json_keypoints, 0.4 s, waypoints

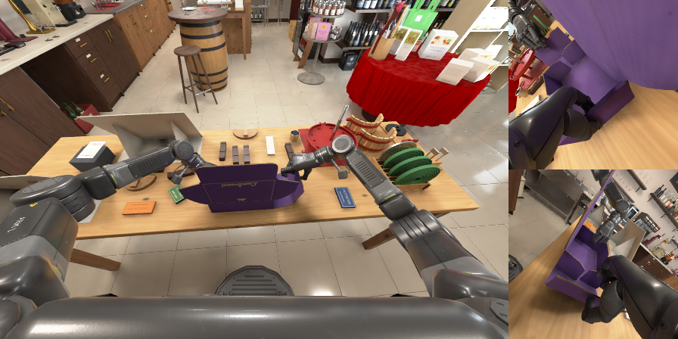R 468 -152 897, 0 26 -97, 2 97 26, 26, tips 16 18 106, 16 75 107, 6 44 74, -10 40 66, -22 39 60. L 454 174 846, 2 12 -99, 8 99 12, 3, tips 18 -35 124, 22 -54 124, 8 -52 123, -10 -44 55, -22 -42 51. Base. Head 0 52. Camera 65 -1 1463, 62 0 -78, 0 -100 0
{"right": {"points": [467.6, -183.3, 1013.1, 467.3, -174.6, 891.2, 468.0, -130.0, 903.1], "thumb": [16.2, 18.2, 106.5], "index": [16.4, 75.0, 107.3], "middle": [5.8, 43.6, 73.7], "ring": [-10.0, 39.9, 65.7], "little": [-21.5, 38.9, 60.0]}, "left": {"points": [451.7, 159.1, 965.0, 454.7, 185.3, 847.3, 452.7, 162.4, 844.5], "thumb": [18.1, -35.0, 124.0], "index": [22.2, -53.9, 123.8], "middle": [7.9, -52.5, 122.8], "ring": [-10.0, -43.6, 54.8], "little": [-22.4, -41.9, 51.2]}, "base": [0.0, 0.0, 0.000], "head": [0.000, 0.900]}

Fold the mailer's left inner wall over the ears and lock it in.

{"right": {"points": [463.7, -122.8, 1049.0, 463.2, -113.5, 927.2, 464.0, -69.3, 939.2], "thumb": [15.7, 18.3, 105.9], "index": [16.2, 74.7, 107.3], "middle": [5.8, 43.6, 74.7], "ring": [-10.0, 39.9, 65.5], "little": [-21.4, 38.7, 60.3]}, "left": {"points": [451.4, 159.0, 956.2, 453.3, 183.6, 838.4, 451.6, 163.4, 835.9], "thumb": [21.6, -76.1, 100.9], "index": [19.7, -37.1, 115.7], "middle": [4.4, -37.9, 114.7], "ring": [-9.8, -42.5, 55.8], "little": [-21.4, -41.9, 50.5]}, "base": [0.0, 0.2, 0.001], "head": [0.010, 0.888]}
